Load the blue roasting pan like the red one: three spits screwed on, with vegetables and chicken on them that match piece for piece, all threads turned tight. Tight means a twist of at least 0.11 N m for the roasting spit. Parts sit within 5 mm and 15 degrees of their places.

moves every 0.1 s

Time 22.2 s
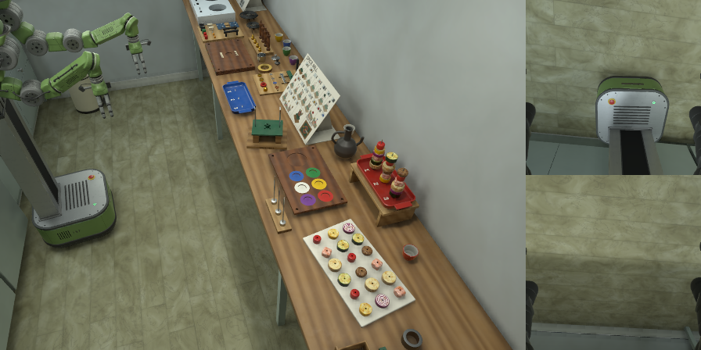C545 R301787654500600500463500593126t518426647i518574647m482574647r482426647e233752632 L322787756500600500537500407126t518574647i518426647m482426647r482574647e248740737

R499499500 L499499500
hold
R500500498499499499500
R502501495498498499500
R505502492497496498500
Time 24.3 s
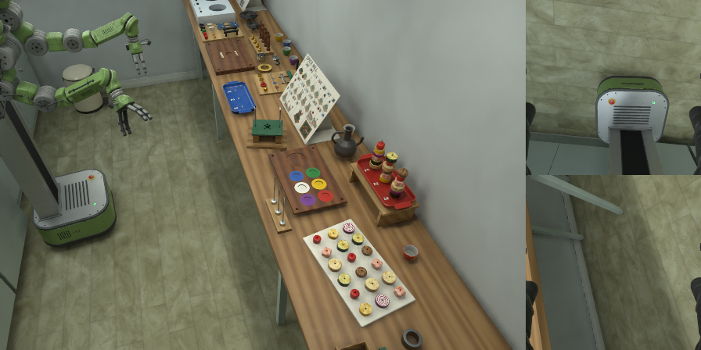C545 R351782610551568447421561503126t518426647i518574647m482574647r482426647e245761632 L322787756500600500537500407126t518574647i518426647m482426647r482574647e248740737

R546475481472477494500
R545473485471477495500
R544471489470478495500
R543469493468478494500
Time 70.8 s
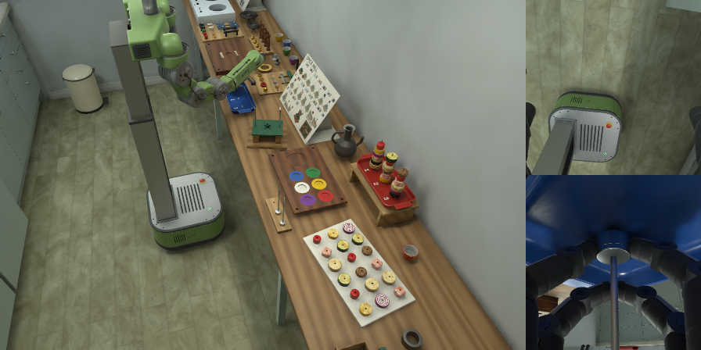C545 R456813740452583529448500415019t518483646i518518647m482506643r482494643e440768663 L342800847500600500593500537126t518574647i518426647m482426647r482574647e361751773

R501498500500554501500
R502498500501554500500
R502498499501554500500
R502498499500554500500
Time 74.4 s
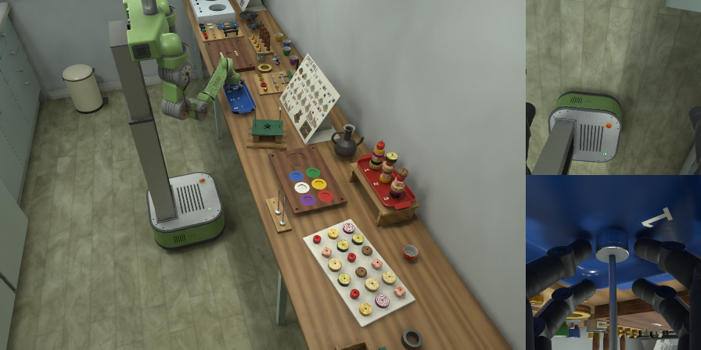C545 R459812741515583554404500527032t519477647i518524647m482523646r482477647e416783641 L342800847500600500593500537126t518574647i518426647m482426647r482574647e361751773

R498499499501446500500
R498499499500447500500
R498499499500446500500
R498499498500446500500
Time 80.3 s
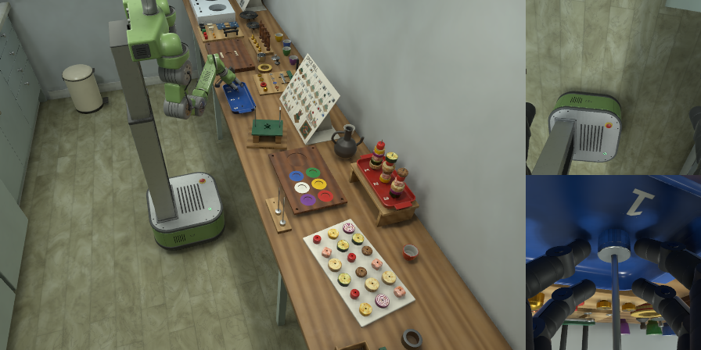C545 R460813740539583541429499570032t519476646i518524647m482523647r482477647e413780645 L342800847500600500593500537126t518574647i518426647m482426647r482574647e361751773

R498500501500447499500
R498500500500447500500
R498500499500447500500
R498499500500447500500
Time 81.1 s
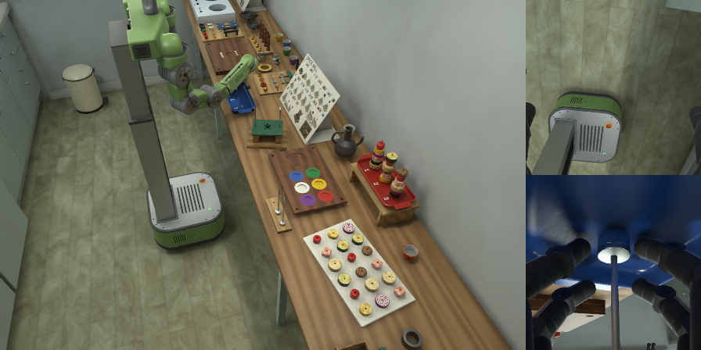C545 R457813740459582539431500427032t519476646i518524647m482523647r482477647e433773654 L342800847500600500593500537126t518574647i518426647m482426647r482574647e361751773

R498499497500447500500
R498498497500449500500
R499498497500458500500
R499498498500470500500t500502500i500497500m500497500r500503500
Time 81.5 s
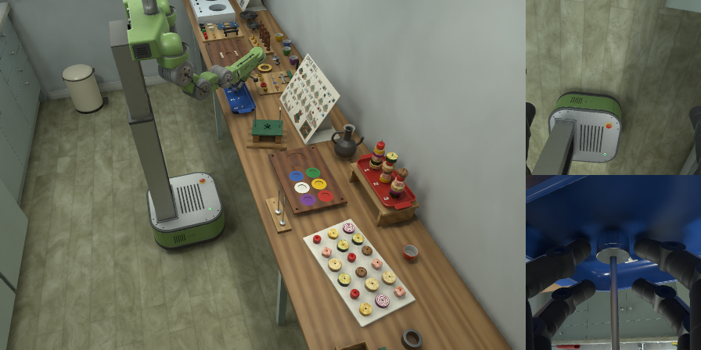C545 R456813739442582504493499400032t519476646i518524647m482523647r482477647e445757672 L342801847500600500593500537126t518574647i518426647m482426647r482574647e361751773

R499498498500484499500t500508500i500491500m500492500r500508500
Rt500504500i500498500m500498500r500502500
Rt500505498i500491497m500492497r500508497
Rt499508497i500486495m500488495r500512495
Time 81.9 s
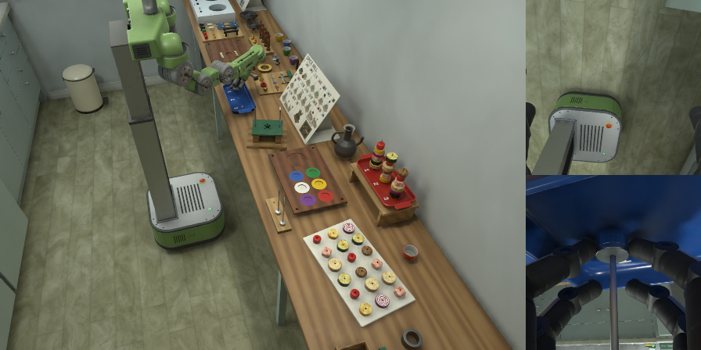C545 R456813738443582498502499400021t519481646i518518646m482515645r482484645e447753676 L342800847500600500593500537126t518574647i518426647m482426647r482574647e361751773

Rt499511496i500484494m500485494r500515494
Rt500510496
Rt500512496i500484494m500494498r500506498
hold
hold
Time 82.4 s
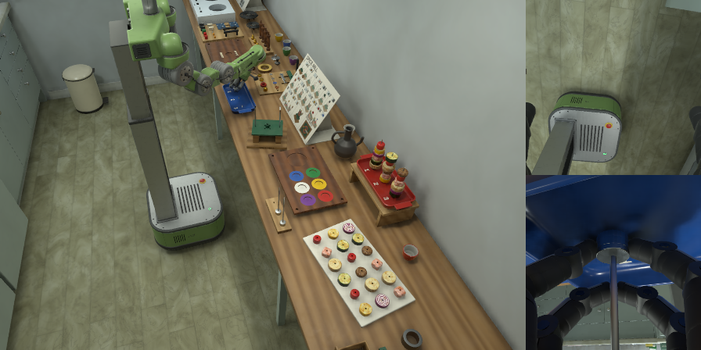C545 R456813738443582499501499400019t518482646i518517646m482506642r482494642e447753676 L342800847500600500593500537126t518574647i518426647m482426647r482574647e361751773

R500498499501511500500e496518489 Le500499501
R500498499501524500500
R500498499500538500500
R500499500500548500500
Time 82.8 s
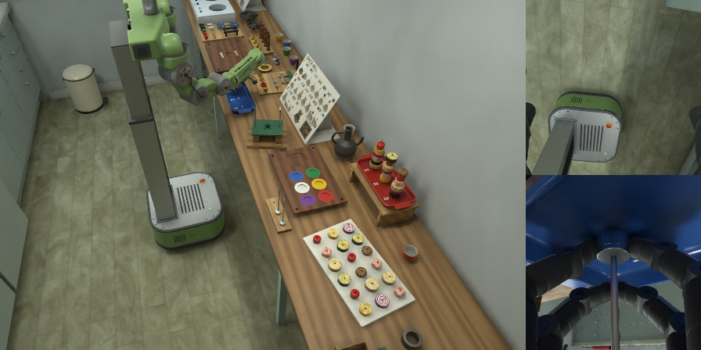C545 R456813740448582522460500408019t518483646i518518646m482506642r482494642e442764667 L342800847500600500593500537126t518574647i518426647m482426647r482574647e361751773

R500499500500552500500
R500498500500554500500
R501499500500553500500
R501499500501553500500
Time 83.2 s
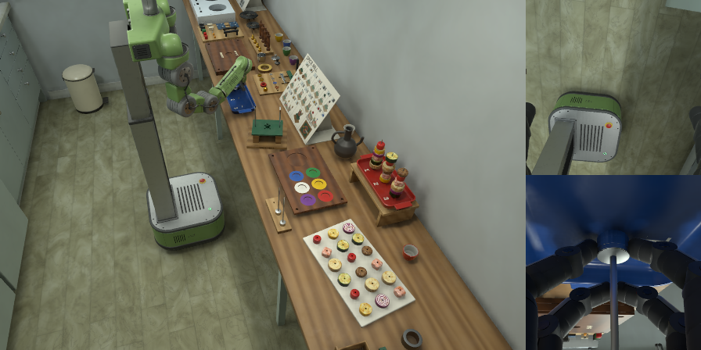C545 R458813741480583553406500465019t518483646i518518646m482506642r482494642e428778649 L342800847500600500593500537126t518574647i518426647m482426647r482574647e361751773

R501498500501553500500
R502498499501553500500
R502499499500554500500
R502499499500554500500
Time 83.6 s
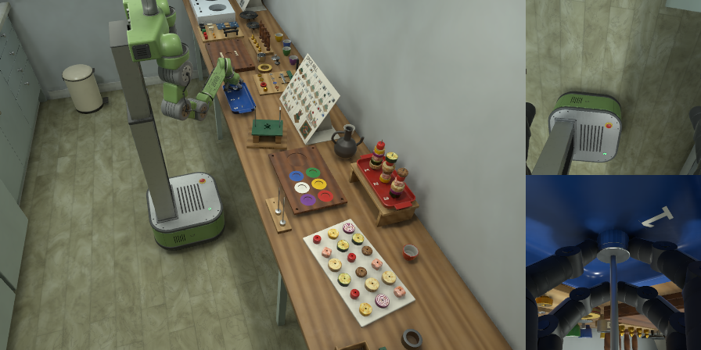C545 R460813741524583551410500543019t518483646i518518646m482506642r482494642e416783641 L342800847500600500593500537126t518574647i518426647m482426647r482574647e361751773

R502499498500554500500i499483494
R501498498500554500500i499483494
R501498497500554499500i499483494
R501499497500554499500i499483494
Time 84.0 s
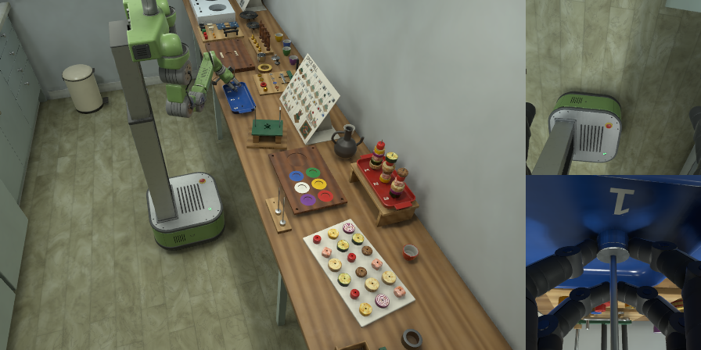C545 R461813739554582518468500595019t518482646i518517647m482506642r482494642e412778651 L342800847500600500593500537126t518574647i518426647m482426647r482574647e361751773

R501499497500554500500i499483493
R500498497500552500500i498483493
R500498497500543500500i498484494
R500498497500531500500t500508497i499488495m500497499r500503499
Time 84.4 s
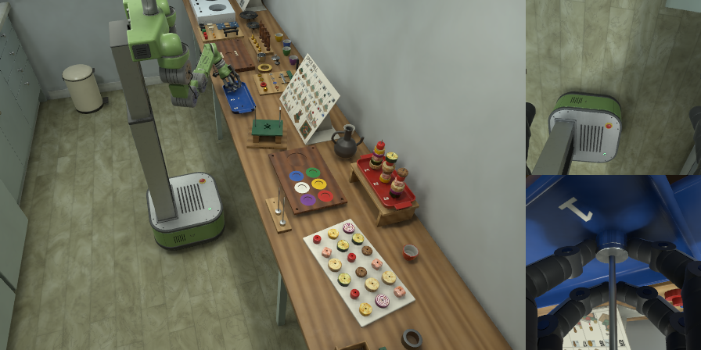C545 R461813738554582479536500593019t518482646i518517647m482506642r482494642e414764672 L342801847500600500593500537126t518574647i518426647m482426647r482574647e361751773

R500497497500517501500t500503499i500496499m500499500r500501500
Rt500500499i500501500m500501500r500499500
R500498497t500499500i500501500m500501500r500499500
Rt500499500i500502500m500502500r500498500
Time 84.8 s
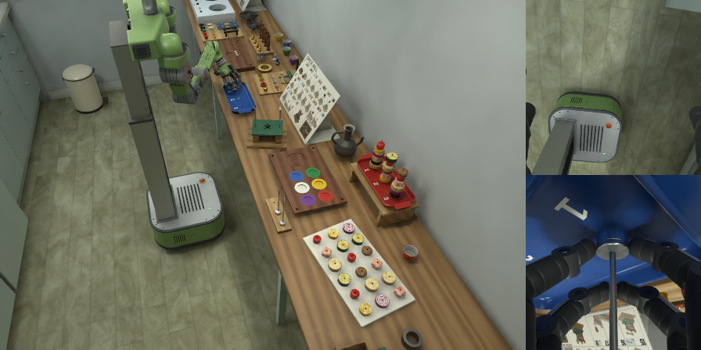C545 R461812737551582474545500589024t518480646i518519647m482508642r482492642e415760677 L342800847500600500593500537126t518574647i518426647m482426647r482574647e361751773

R500500498500500500500t500498500i500502500m500503500r500497500
Rt500496500i500504499m500508501r500493501
Rt500498500m500511503r500490503
Rt500499500m500510503r500490503
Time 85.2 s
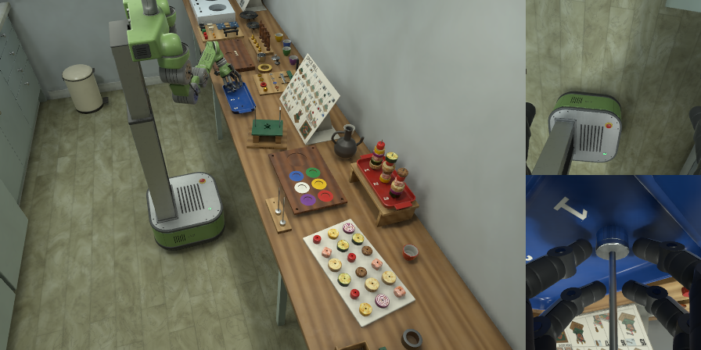C545 R461812737551582474545500589030t518477647i518523646m482516644r482484644e415760677 L342800847500600500593500537126t518574647i518426647m482426647r482574647e361751773

Ri500501500m500508502r500492502
R499500498500498500500m500505501r500495501
R499500499500489500500m500503501r500497501
R500499500501478500500m500502501r500498501
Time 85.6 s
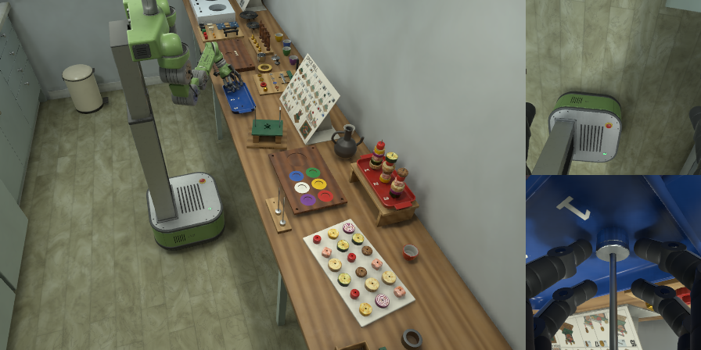C545 R461813738554582480534500594031t518477647i518524646m482523646r482478646e415762675 L342801847500600500593500537126t518574647i518426647m482426647r482574647e361751773

R500499500501464500500
R499500500500453500500
R499499500500448500500
R499499501500447499500
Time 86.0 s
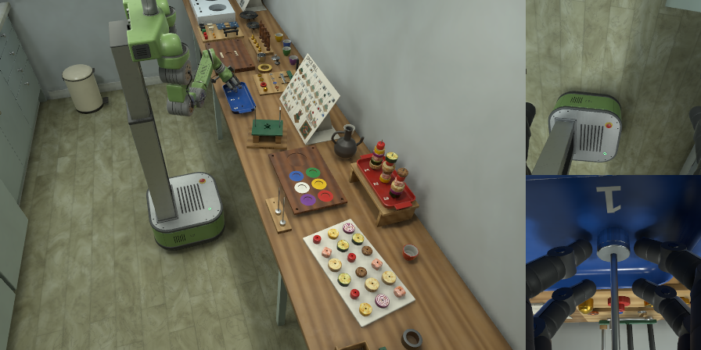C545 R461812739553583520466499594031t518477647i518524646m482523646r482477646e412775655 L342800847500600500593500537126t518574647i518426647m482426647r482574647e361751773

R499500501500447499500
R499500501500447499500
R498499501500447500500
R498499501500447500500
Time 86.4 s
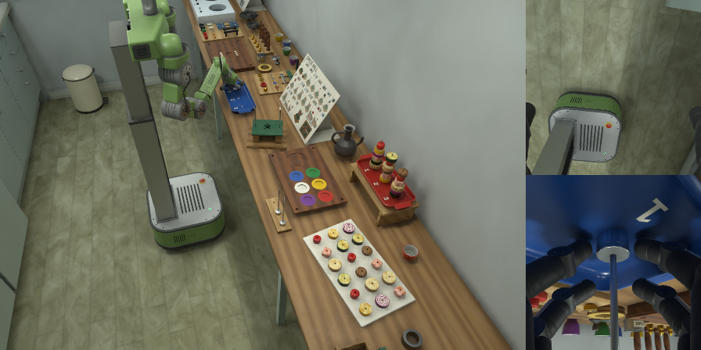C545 R460812741524582551410499543031t518477647i518524646m482523646r482477646e414781641 L342800847500600500593500537126t518574647i518426647m482426647r482574647e361751773

R498499500500447500500
R498500499500447500500
R498499499501446500500
R498500499500446500500
